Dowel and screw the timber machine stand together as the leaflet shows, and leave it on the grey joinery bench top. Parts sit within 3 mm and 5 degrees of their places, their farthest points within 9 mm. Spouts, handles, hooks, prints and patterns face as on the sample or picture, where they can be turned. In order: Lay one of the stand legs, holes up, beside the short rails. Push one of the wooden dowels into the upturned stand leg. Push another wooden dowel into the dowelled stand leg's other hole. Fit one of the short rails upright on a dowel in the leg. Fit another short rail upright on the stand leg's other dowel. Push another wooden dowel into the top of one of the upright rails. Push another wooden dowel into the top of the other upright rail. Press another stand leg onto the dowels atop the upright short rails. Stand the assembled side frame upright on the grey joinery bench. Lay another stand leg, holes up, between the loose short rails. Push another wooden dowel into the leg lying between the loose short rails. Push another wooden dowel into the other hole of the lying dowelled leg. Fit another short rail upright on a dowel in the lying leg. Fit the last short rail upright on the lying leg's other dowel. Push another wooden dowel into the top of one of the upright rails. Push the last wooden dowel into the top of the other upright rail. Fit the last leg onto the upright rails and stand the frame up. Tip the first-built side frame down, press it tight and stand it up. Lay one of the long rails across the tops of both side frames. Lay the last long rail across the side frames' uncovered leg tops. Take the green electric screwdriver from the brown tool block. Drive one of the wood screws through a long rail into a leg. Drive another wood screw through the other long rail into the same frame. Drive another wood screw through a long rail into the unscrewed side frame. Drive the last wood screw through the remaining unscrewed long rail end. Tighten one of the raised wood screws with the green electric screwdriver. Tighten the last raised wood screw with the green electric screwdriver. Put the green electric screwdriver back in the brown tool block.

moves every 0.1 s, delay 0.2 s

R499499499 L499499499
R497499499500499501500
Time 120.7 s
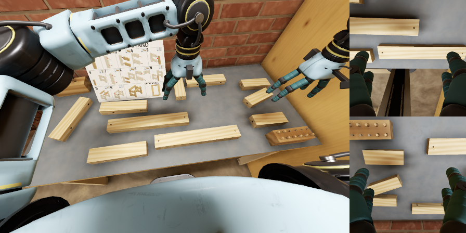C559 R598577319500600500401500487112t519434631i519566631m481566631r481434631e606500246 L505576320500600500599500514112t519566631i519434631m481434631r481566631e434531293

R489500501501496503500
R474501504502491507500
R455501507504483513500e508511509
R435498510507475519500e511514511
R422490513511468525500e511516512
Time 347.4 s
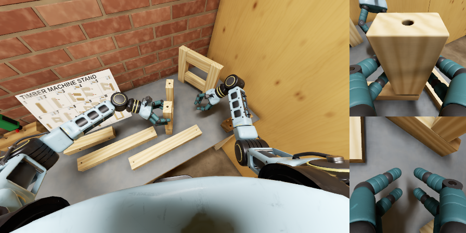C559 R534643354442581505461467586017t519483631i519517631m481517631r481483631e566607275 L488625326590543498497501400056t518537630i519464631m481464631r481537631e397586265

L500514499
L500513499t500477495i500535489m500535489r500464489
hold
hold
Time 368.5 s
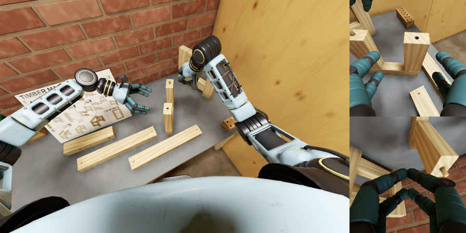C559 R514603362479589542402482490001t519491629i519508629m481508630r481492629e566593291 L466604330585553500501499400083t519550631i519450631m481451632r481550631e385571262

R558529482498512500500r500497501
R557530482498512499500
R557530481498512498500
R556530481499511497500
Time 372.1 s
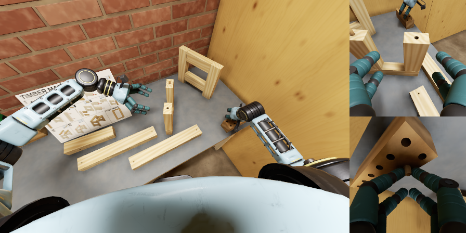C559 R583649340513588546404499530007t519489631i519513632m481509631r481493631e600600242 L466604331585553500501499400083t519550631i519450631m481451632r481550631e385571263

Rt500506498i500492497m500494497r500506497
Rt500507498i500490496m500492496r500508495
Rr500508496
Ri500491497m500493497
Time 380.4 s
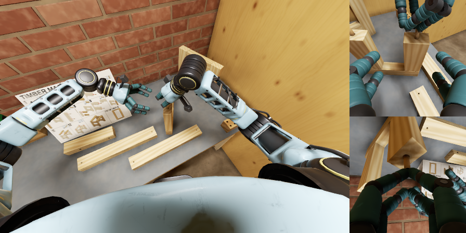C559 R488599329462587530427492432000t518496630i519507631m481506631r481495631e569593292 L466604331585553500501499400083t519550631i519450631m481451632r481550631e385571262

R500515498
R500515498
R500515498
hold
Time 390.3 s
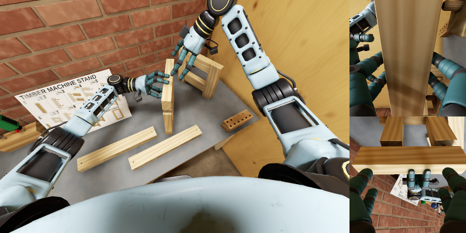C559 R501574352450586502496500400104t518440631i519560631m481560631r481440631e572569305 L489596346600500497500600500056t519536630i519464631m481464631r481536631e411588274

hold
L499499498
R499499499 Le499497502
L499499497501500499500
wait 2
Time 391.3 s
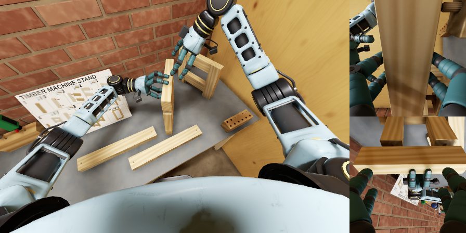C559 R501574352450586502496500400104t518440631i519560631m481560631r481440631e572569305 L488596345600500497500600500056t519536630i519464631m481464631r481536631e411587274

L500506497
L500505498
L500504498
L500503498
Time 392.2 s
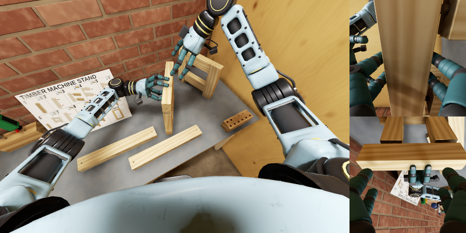C559 R501574352450586502496500400104t518440631i519560631m481560631r481440631e572569305 L489600345600500498500600500056t519536630i519463631m481463631r481536631e411589273

L500509499
L500511498
L500512499t500479496i500536489m500536489r500467490
L500513499t500481497i500535490m500536489r500469491
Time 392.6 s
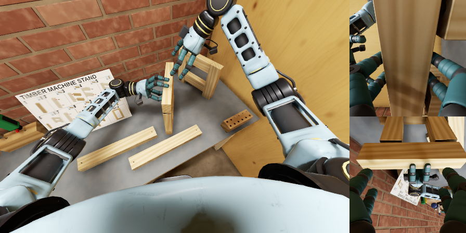C559 R501574353450586502496500400104t518440631i519560631m481560631r481440631e572569306 L488601345600499498501600500056t519534630i519462631m481462631r481534631e412589274

Lt500483497i500534491m500535490r500472492
Lt500486498i500534492m500534491r500475493
Lt500487497i500532493m500532493r500477494
Lt500489498i500529495m500530495r500480495
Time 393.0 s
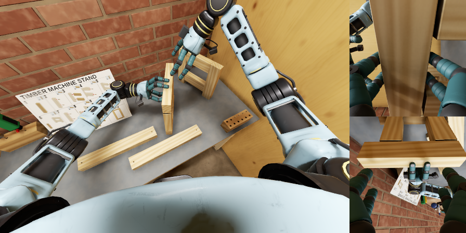C559 R500574353450586502496500400104t518440631i519560631m481560631r481440631e572569306 L489603346600499498501600500056t519532630i519459631m481459631r481532631e413590274

Lt500490498i500527496m500528496r500482496
R499501499 Lt500492499i500525497m500526497r500485497
R492506494 Lt500493499
R483512489 Lt500492499i500527496m500528496r500484497
R472520483 Lt500491498i500530495m500531494r500483496
R467526481 Lt500490498r500482495
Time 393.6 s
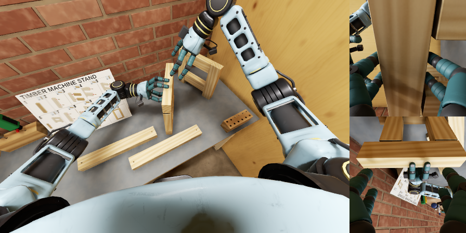C559 R500574352450586502496500400104t518440631i519560631m481560631r481440631e571569306 L489603345600499498501600500057t519531630i519458631m481458631r481531631e413590274

R471528483 Lr500482496
R480525489 Lm500531495
R490517494 Lm500530495
Lt500491499r500483496
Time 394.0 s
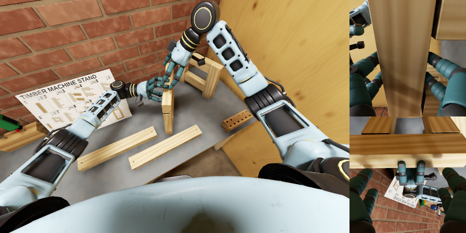C559 R489584346450587502496500400104t518440631i519560631m481560631r481440631e568575304 L489603345600499498501600500057t519531630i519458631m481458631r481531631e414590274

hold
hold
hold
Lt500492498i500528495m500529495r500484496
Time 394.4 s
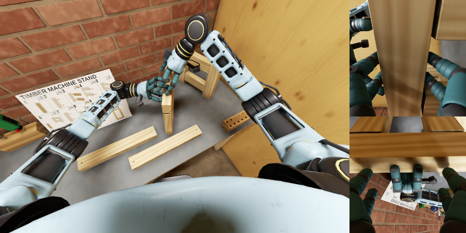C559 R487587345450586502496500400104t518440631i519560631m481560631r481440631e568577303 L489603345600499498501600500057t519531630i519458631m481458631r481531631e414590274

Li500527496m500528496r500485497
R500500501 Lt500493499m500527496r500486497
Lm500528496r500485497
Lt500491498i500529495m500529495r500483496
hold
Lm500530495
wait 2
R500503500
R500506500501500500500
R500509500 L500507499
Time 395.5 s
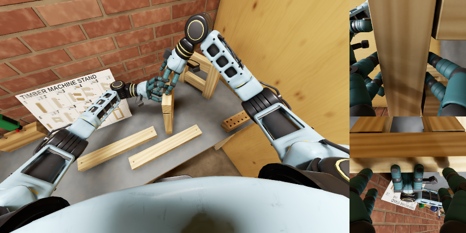C559 R487587345450586502496500400104t518440631i519560631m481560631r481440631e567577303 L489603345600499498501600500057t519531630i519458631m481458631r481531631e414590274

R501509499 L500508499
R501510499 L500510499
R501512499 L500510499
R500513500 L500510499
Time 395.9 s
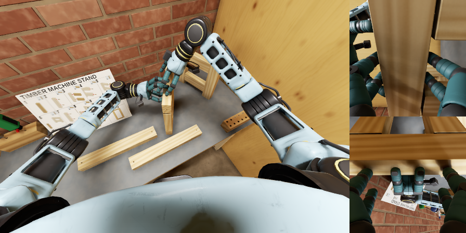C559 R487589346450586502496500400104t518440631i519560631m481560631r481440631e568578303 L489604346600499498501600500057t519531630i519458631m481458631r481531631e414590274

R500514500 L500509499
Rt501501501
hold
hold
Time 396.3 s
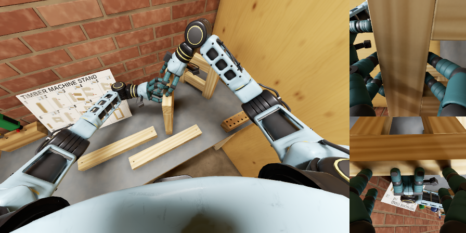C559 R487590346450586502496500400104t518439630i519560631m481560631r481440631e568578303 L489605346600499498501600500057t519530630i519457631m481457631r481530631e415590275

R500507501t502498501i500505501m500503500r500497500
R500498500
R500487500i500506500
R500476500t502498500i500504499 Lt500493499i500529496m500530496
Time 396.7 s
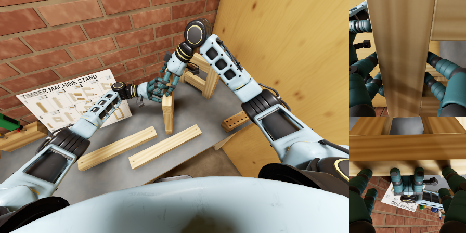C559 R487590346450587502496500400108t518438632i519562632m481562631r481438631e568578304 L489605346600498498502600500057t519530630i519457631m481457631r481530630e415590275

R504470498499502501500t500499500i500500499 Li500529496m500529496r500486497
R510474495497506501500t499503500i500496500m500495500r500504500
R522487490494511501500i500495500 Lt500495499i500528496m500528496r500487497
R533500485492515501500t499503499i500495500r500504500
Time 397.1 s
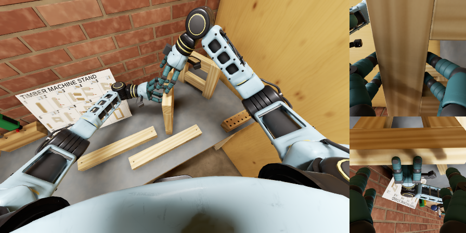C559 R488581345450586502494499400110t519437632i519564631m481562631r481438631e568574305 L489605346600498498502600500057t519529630i519456631m481456631r481529630e415590275

R539514480491518500500t500503500i500495500m500496500r500504500 Li500527497m500527497r500488498
R540523478490520499500t500504500i500495500m500496500r500504500
R538529478490521497500t500504500i500495500m500496500r500504500 Lr500488497
R534531478491521496500t500504500i500496500m500496500r500504500 L500506499m500528496r500487497
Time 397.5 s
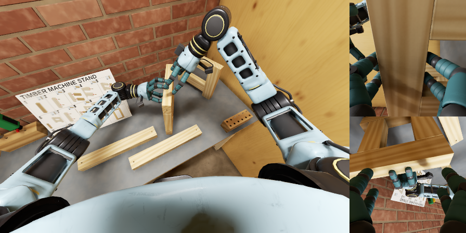C559 R500584339450586505473490404099t519442632i519557631m481556631r481443632e578579299 L489605346600499498501600500057t519530630i519456631m481456631r481529631e414590275

R531533479491521494500t500504500i500496500m500496500r500503500 L500499499t500494499i500528496m500529496
R529533479492521493500t500504500i500496500m500496500r500503500 L500490499
R526534480493521492500t500504500i500496500m500496500r500503500 L500483499r500486497
R525533481494521491500t500504500i500496500m500496500r500503500 L500478499t500490498i500523497m500524497r500482496e490492501
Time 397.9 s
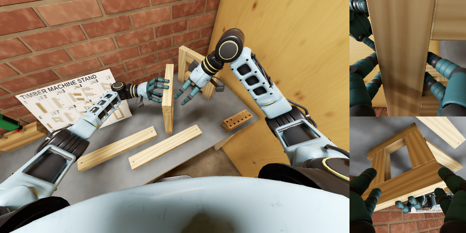C559 R512595331456590508449482416089t519447632i519552631m481552631r481447632e589584289 L489604345600499498501600500057t519532630i519459631m481459631r481532631e414590274

R523533481495521491500t500504500i500496500m500496500r500504500 L499471498t500481496i500527495m500527494r500470492
R521532481497520491500t500504500i500496500m500496500 L499465499t500471492i500536488m500536488r500456484
R519530482498517492500t500504500i500496500m500496500r500504500 L497457504t500467490i500542485m500542484r500451480
R516526486498513493500t500504500i500495500m500495500r500504500 L496450511i500541485m500541484r500452480
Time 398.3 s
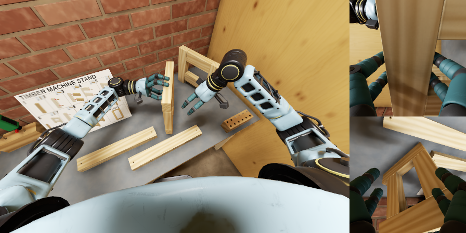C559 R521607325468594512427484433080t519452631i519548631m481547631r481451632e597586280 L488596345600500498500600499056t519537630i519465631m481465631r481538631e410587273

R510517491499508496500t500504500i500495500 L492450520t500470492i500539487m500539486r500455483
Rt500504500i500495500m500495500r500504500 L489456527498500499500t499472493i500537488m500537488r500457485
R501502498500501499500t500504500i500495500m500495500r500504500 L486469528492499498500t499473493i500535489m500535489r500459486
Rt500504500i500495500m500495500r500504500 L485480526485498496500t500474494i500534490m500534490r500460487
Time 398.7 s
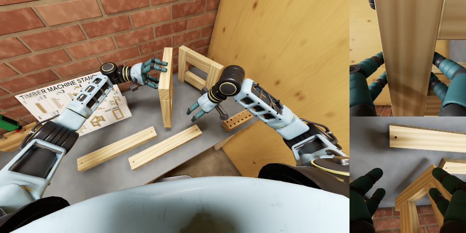C559 R525614322475596514419488443070t519456631i519543631m481543631r481455631e600587276 L486580352600500498500600499056t519537630i519465631m481465631r481537631e410581279

Rt500504500i500495500m500495500r500504500 L483491523480497496500i500533490r500461487
Rt500504500i500495500m500495500r500504500 L482497520478496496500r500460486
Rt500504500i500495500m500495500r500504500 L480502518477496496500
Rt500505500i500495500m500495500r500504500 L480507516477496496500e517492508
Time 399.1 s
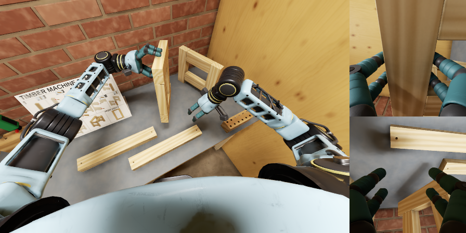C559 R525614322476596514419488443060t519461631i519538631m481537631r481459631e600587276 L480576361600496501504597478056t519537630i519465631m481465631r481537631e415575284

Rt500505500i500495500m500495500r500504500 L479511513477495496500
R500500498t500505500i500495500m500495500r500505500 L480514510477495496500
Rt500505500i500495500m500495500r500505500 L480515507477494496500
Rt500505500i500495500m500495500r500505500 L479517505478493496500
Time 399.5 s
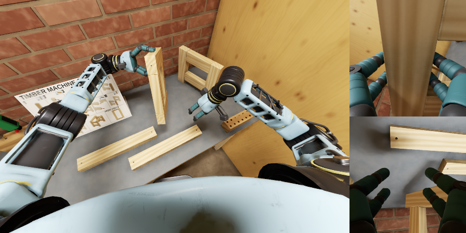C559 R525614322476596514419488443051t519466631i519533631m481532631r481463631e600587276 L474579367600493507509589456056t519537630i519465631m481465631r481537631e418573286

Rt500506500i500495500m500495500r500505500 L479517502478492496500
Rt500506500i500495500m500494500r500505500 L480518500478492496500
Rt500506500i500494500m500494500r500506500 L481518498477491495500
Rt500506500i500494500m500494500r500506500 L481519498478490495500
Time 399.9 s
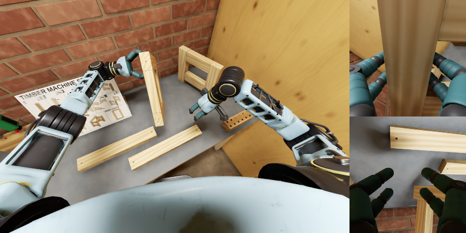C559 R525614322476596514419488443037t519473632i519527631m481526631r481469632e600587276 L466587369598492518518573434056t519537630i519465631m481464631r481536631e416577283

Rt500506500i500494500m500494500r500506500 L481519496478489495500
Rt500506500i500494500m500494500r500506500 L482519496479489494500
Rt500506500i500494500m500494500r500506500 L483519494479488493500e486521476
Rt500506500i500494500m500494500r500506500e496504500 L484519494479487493500
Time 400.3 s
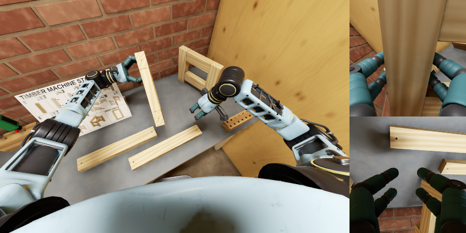C559 R525614322476596514419488443025t519480632i519521631m481520631r481475632e600587276 L460593370595493531529556423056t518537630i519465631m481464631r481536631e411582278

Rt500506500i500494500m500494500r500506500 L485519493480487493500t500473494m500537488
Rt500506500i500494500m500494500r500506500 L485519493481486492500e491519473
Ri500495500r500506500 L485518493481486491500e493518473
Ri500496500r500506500 L486519492481485491500e492516473
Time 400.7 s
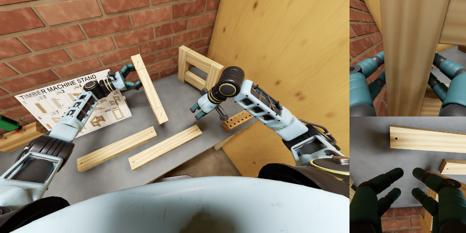C559 R525614322476596514419488443009t519488632i519513631m481513631r481482632e599588276 L454602369587495548547534418056t517537630i519465631m481462631r481534630e405591266

Rr500506500 L487518492482485490500i500534490m500540487r500462487e491512474
L488519491483485490500e491510475
L487522491485487491500t502472493i500535490m500542487
L486526490487490492500
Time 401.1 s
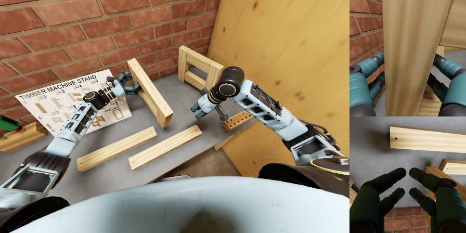C559 R525614322476596514419488443003t519490632i519510631m481510631r481489632e599588276 L448609367577498564564513424056t517537630i519465631m481461631r481533630e402596256

L487529491e509512490
L490527492e513511496
L494518495497499497500e511507500
L498508497e505502502
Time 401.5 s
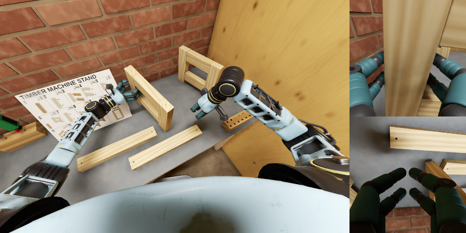C559 R525614322476596514419488443003t519490632i519510631m481510631r481490632e599588276 L443620365571501571571503429056t518537630i519464631m481461631r481533630e403600251

Le501499502
Lt500471493i499537489m499544486r499462486
L501498498497500497500
L501497498496500496500
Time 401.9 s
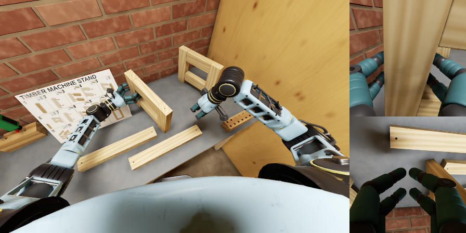C559 R525614322476596514419488443003t519490632i519510631m481510631r481490632e599588276 L443622364570501571571503430056t518537630i519464631m481460631r481533630e404601251

hold
Li499536489m499544486r499463486
hold
L500497499497500496500t502471492i499536488m499545485r499462486
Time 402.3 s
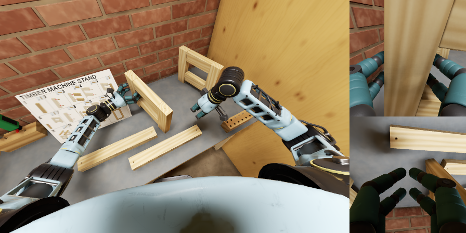C559 R525614322476596514419488443003t519490632i519510631m481510631r481490632e599588276 L443622364570501571571501430056t517537630i519464631m481460631r481532630e404601251

Li499537488m499545485r499462486
R500499498 Li499537488m499545485r499462486
R500499497 Li499537489m499545486r499462486
Li499536489m499544486r499463486
Lt501471493i499536489m499544486r499463487
